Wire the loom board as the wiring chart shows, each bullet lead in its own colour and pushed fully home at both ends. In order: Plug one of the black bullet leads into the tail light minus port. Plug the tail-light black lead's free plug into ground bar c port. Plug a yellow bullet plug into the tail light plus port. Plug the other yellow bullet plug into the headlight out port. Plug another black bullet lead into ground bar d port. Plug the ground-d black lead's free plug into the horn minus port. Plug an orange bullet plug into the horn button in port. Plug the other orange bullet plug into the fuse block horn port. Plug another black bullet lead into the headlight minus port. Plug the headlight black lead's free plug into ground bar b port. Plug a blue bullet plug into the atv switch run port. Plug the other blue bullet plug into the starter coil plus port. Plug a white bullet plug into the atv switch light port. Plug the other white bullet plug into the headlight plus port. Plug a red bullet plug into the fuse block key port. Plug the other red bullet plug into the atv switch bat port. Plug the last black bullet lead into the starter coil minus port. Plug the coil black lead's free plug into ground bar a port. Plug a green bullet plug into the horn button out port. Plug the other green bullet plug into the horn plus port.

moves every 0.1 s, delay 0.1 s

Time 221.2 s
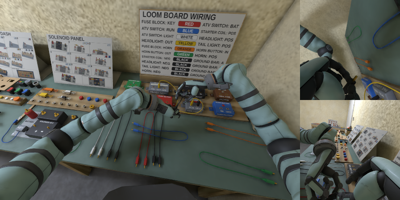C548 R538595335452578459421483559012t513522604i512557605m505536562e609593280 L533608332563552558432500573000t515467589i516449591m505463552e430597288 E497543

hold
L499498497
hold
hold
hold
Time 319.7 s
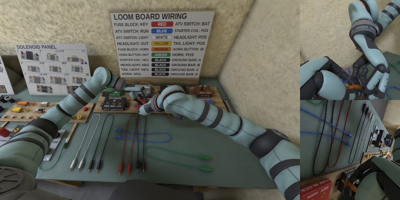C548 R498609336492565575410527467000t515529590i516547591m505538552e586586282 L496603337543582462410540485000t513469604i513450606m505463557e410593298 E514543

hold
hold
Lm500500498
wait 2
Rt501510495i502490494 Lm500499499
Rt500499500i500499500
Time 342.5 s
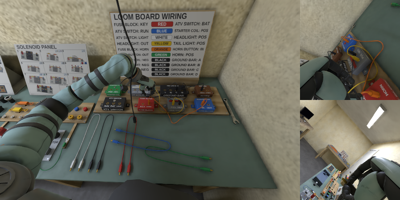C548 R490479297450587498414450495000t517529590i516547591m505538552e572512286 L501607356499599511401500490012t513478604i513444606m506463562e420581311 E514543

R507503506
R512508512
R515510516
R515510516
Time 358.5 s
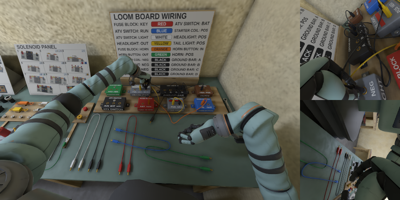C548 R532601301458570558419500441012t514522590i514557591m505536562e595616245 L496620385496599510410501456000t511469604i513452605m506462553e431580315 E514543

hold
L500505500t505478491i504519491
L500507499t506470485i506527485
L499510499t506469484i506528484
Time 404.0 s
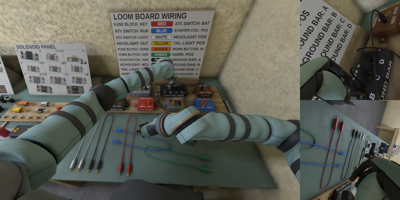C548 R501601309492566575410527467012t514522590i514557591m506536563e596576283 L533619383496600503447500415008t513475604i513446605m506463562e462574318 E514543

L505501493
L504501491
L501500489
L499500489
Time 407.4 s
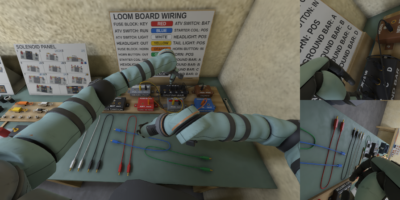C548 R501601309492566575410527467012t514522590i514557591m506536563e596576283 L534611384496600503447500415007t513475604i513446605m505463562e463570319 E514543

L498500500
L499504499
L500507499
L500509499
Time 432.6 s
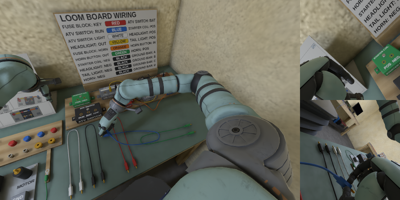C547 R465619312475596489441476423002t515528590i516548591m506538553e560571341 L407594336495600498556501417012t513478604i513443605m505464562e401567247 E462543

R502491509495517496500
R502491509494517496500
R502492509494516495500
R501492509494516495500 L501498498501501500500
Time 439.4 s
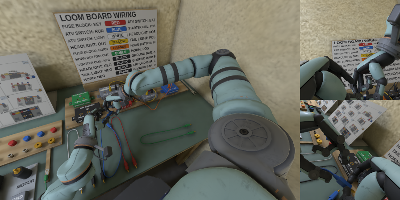C547 R468609329484593468411500545002t515528590i516548591m506538553e568552342 L466600320536544582553563443012t513478604i513443605m505464562e425620212 E462543

L500511502506496490500
L500512505504498494500
L501510506
L502506506
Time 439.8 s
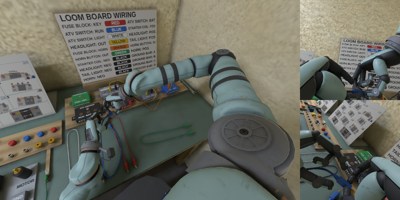C547 R468609329484593468411500545002t515528590i516548591m506538553e568552342 L466605322537531588565559452012t513478604i513443605m505464562e438626207 E462543

L501502504
hold
hold
hold
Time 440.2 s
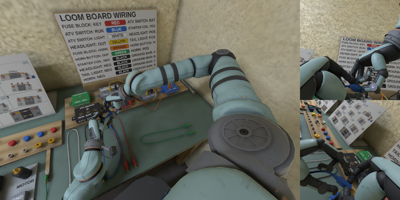C547 R468609329484593468411500545002t515528590i516548591m506538553e568552342 L466607324537530588565559452012t513478604i513443605m505464562e440626208 E462543

hold
L500499498t500496500i500504500e496499501
L499499497
Lt500496500
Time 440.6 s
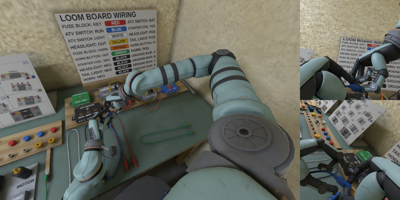C547 R468609329484593468411500545002t515528590i516548591m506538553e568552342 L466607324537531588565559452012t513478604i513443605m505464562e440626208 E462543

Lt500496500i500504500
Lt499496500i500504500
Li500504500
Lt500496500i501504500
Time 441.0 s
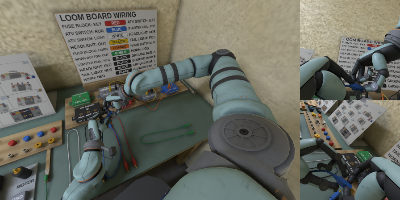C547 R468609329484593468411500545002t515528590i516548591m506538553e568552342 L466607324537531588565559452004t513473604i513448605m505464562e439626208 E462543

Lt500501500i500504500
Lt500497499i500503499
Lt501491498i501508498m500500498
Lt501486496i502512496m500500497
Lt501486496i502512496
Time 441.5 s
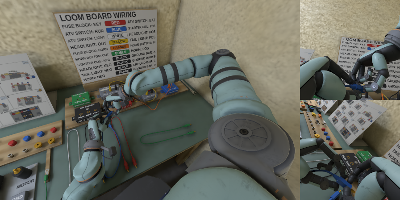C547 R468609329484593468411500545002t515528590i516548591m506538553e568552342 L466607324537531588565559452002t513472605i513451605m505463562e439626208 E462543

Li502513495m500500497
Lt501486495m500500497
Rt501507497i500493496
Rt500502499i500498499 Lm500500497
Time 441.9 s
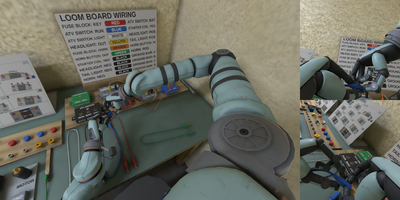C547 R468609329484593468411500545002t515528590i516548591m506538553e568552342 L466607324537531588565559452001t513471605i513452605m505463559e439626208 E462543

Rt500499500i500501500
Rt500499500
Rt500498500i500502500 Lm500500498
Rt500497500i500503500
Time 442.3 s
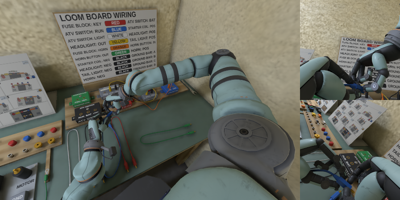C547 R468609329484593468411500545003t515527590i516548591m506538553e568552342 L466607324537531588565559452000t512470604i513452605m505463556e439626208 E462543

Rt500494500i500508500m500500501
Rt500495500i499507500m500499505 Lm500500498
Rm500500505
Rm500500505
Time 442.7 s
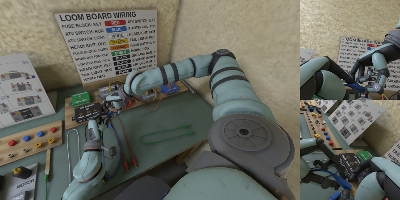C547 R468609329484593468411500545011t515523590i516555591m506537554e568552342 L466607324537531588565559452000t512470604i513452605m505463555e439626208 E462543

Ri499501500m500500505
hold
Rm500500503
hold
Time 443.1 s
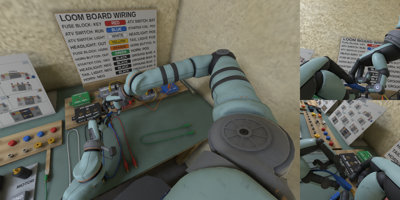C547 R468609329484593468411500545013t515522590i515557591m506537561e568552342 L466607324537531588565559452000t512470604i513452605m506463554e439626208 E462543

R500497499 L500497498
R503493505 L497491496497501502500
R507488511501500499500 L493486494494502505500
R511478517505501497500 L490485496491504508500
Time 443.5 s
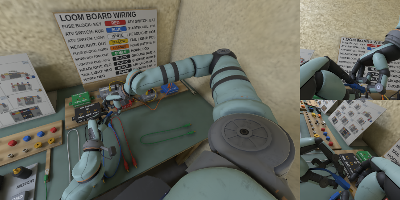C547 R469608330484593468411500545013t515522590i514557591m506537562e568551342 L465605323537532587564559451000t512470604i513452605m506463554e437625208 E462543

R514469521510503495500 L488485498489505510500
R515463519513504493500 L486487500487505511500
R515462515514504491500 L485488502487505512500
R511468510515504491500 L484489504487506512500e459462522
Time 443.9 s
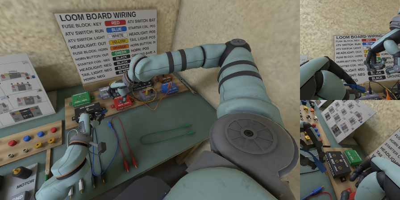C547 R475596339489598481413500549013t515522590i514557591m506537562e573541340 L460600323536551578552558438000t512470604i513452605m506463554e419616214 E462543

R507477504514503492500 L483490505486506511500e462459521
R503487501509502495500 L482491506486505511500e467458520
L482493508487505511500e472457519
L481495509487505511500
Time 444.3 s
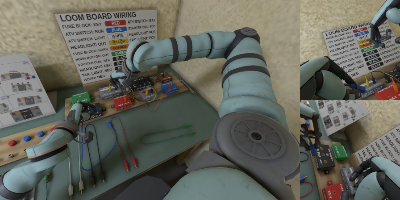C547 R479587343500600500415500553013t515522590i514557591m506537562e573534339 L453598325531572562537552423000t512470604i513452605m506463554e403599223 E462543

L481495509487506511500
L481497510487506511500
L481498510487505511500
L481500510487505511500
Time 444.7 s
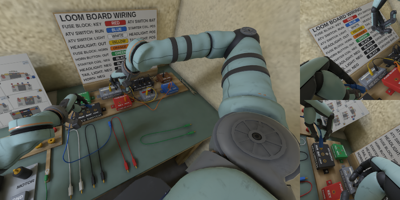C547 R479587343500600500415500553013t515522590i514557591m506537562e573534339 L444597329522587545521540411000t512470604i513452605m506463554e395581230 E462543

L482502511486505511500
L483504511486505511500
L484506510487505512500
L485508509488505512500
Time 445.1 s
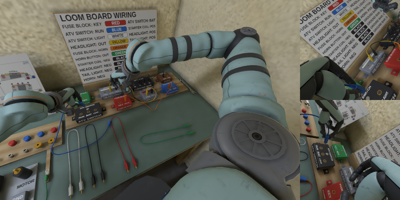C547 R479587343500600500415500553013t515522590i514557591m506537562e573534339 L436599334509597524509523403000t512470604i513452605m506463554e394567237 E462543

L486510509488505511500
L487514508488505510500
L489519507490504508500
L491523506495502505500
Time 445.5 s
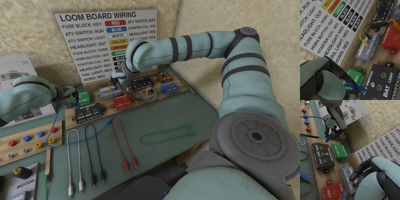C547 R479587343500600500415500553013t515522590i514557591m506537562e573534339 L429605338493600505498505400000t512470604i513452605m506463554e398561245 E462543

L494525503
L497515500
L499504498
hold
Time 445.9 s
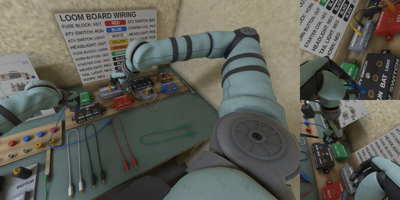C547 R479587342500600500415500553013t515522590i514557591m506537562e573534339 L426614340489599501496500400000t512470604i513452605m506463554e401565247 E462543

hold
hold
hold
hold
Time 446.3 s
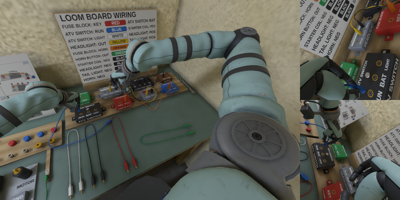C547 R479587343500600500415500553013t515522590i514557591m506537562e573534339 L426615340489599501496501400000t512470604i513452605m506463554e401565247 E462543

hold
hold
hold
hold
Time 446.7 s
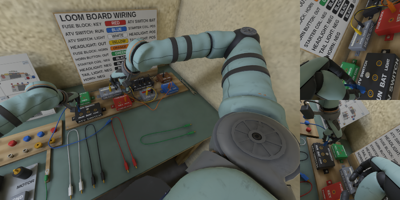C547 R479587343500600500415500553013t515522590i514557591m506537562e573534339 L426615340489599501496501400000t512470604i513452605m506463554e401565247 E462543

hold
hold
hold
hold
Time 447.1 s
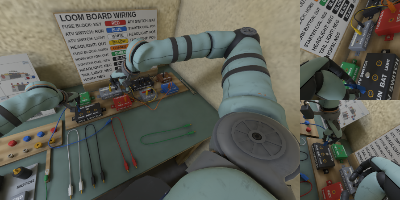C547 R479587343500600500415500553013t515522590i514557591m506537562e573534339 L426615340489599501496501400000t512470604i513452605m506463554e401565247 E462543

hold
hold
hold
hold
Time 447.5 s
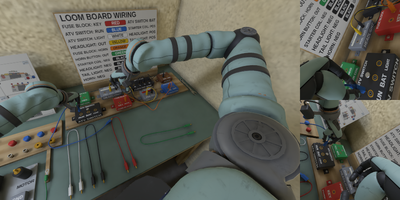C547 R479587343500600500415500553013t515522590i514557591m506537562e573534339 L426615340489599501496501400000t512470604i513452605m506463554e401565247 E462543

hold
hold
hold
hold
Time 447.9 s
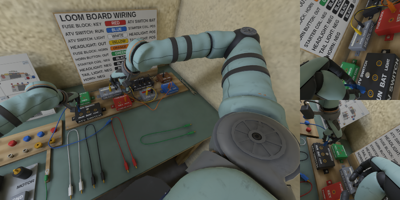C547 R479587343500600500415500553013t515522590i514557591m506537562e573534339 L426615340489599501496501400000t512470604i513452605m506463554e401565247 E462543

hold
hold
hold
L499503498
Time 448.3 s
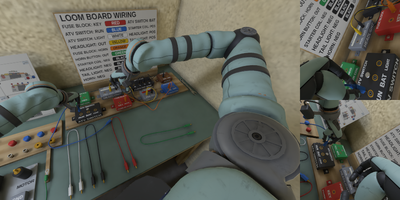C547 R479587343500600500415500553013t515522590i514557591m506537562e573534339 L426615340489599501496501400000t512470604i513452605m506463554e401565247 E462543

L499507497
L499506498
L500504498
L500503498
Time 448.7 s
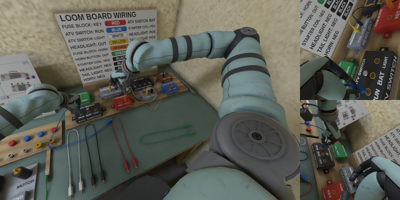C547 R479587343500600500415500553013t515522590i514557591m506537562e573534339 L425617339489599501497501400000t512470604i513452605m506463554e401567247 E462543

L500503499
L500504499
L500504498
hold
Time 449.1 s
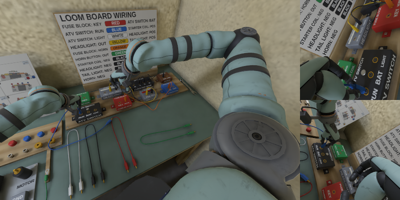C547 R479587343500600500415500553013t515522590i514557591m506537562e573534339 L425619340489599501496501400000t512470604i513452605m506463553e401568247 E462543

L499501499
hold
hold
hold
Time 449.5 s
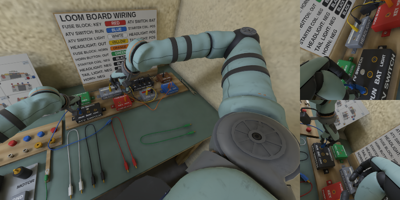C547 R479587343500600500415500553013t515522590i514557591m506537562e572534339 L425620340489599501496501400000t511470604i513452605m506463553e402568247 E462543

hold
hold
L499504498t503484495i503515494m500499500
L499507497t504474489i505524488
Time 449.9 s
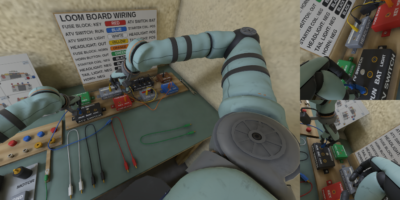C547 R479587343500600500415500553013t515522590i514557591m506537562e572534339 L425620340489599501496501400000t511470604i513452605m506463553e402568247 E462543

L499509497t505469484i506529483
L499511497
L498509498i506530482
L498506498i506529483
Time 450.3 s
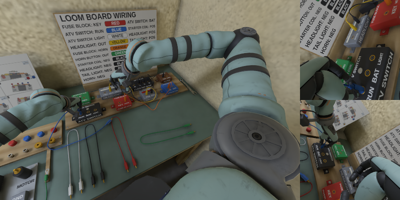C547 R479587343500600500415500553013t515522590i514557591m506537562e572535339 L425622340489599502496501400000t509469604i514452605m505462553e401570247 E462543

L499501499
L499496499
L499495499
hold
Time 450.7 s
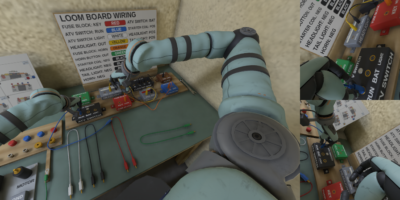C547 R479587343500600500415500553013t515522590i514557591m506537562e572535339 L425621339489599501497501400000t510469604i514452605m506462553e402569247 E462543

hold
L500496498
hold
hold
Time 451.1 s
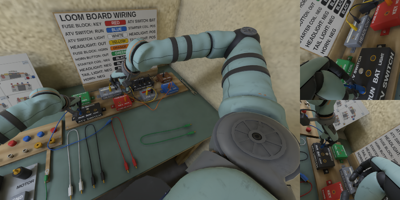C547 R479587342500600500415500553013t515522590i514557591m506537562e573534339 L425621339489599501497501400000t510469604i514452605m506462553e402569246 E462543

hold
hold
hold
hold
